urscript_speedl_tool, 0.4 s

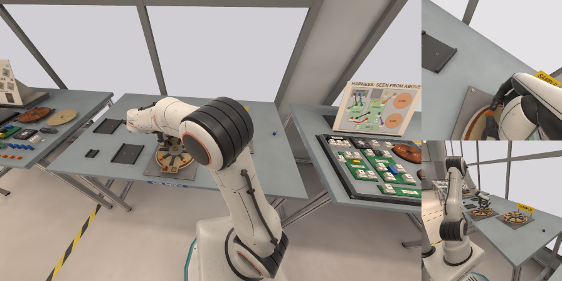R -240 599 553, 1 100 0, 37 0 93, 4, tips 25 48 154, 26 82 157, 9 64 89, -14 61 79, -31 59 72. Base. Head -8 47. Camera 630, 0 73 68, 100 0 0

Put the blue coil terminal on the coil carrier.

speedl(in_tool([-0.033, 0.020, -0.054, 0.00, 0.00, 0.04]), a=5)
rq_move(227)
set_thumb([-0.003, -0.013, 0.000])
set_index([-0.002, 0.026, -0.002])
set_middle([0.000, -0.006, 0.027])
set_ring([0.001, -0.008, 0.022])
set_little([-0.002, -0.003, 0.012])
set_base([0.000, 0.000, 0.000])
set_head([0.00, 0.00])
